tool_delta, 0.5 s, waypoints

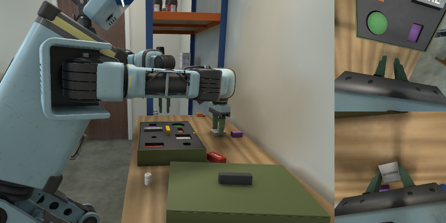R 225 317 981, 0 100 0, -25 0 97, 47. L -11 241 1034, 0 100 1, -100 0 -8, 22. Base. Camera 341, 0 23 97, 100 -1 0

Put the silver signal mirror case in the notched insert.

R520488462499501502497 B500500500
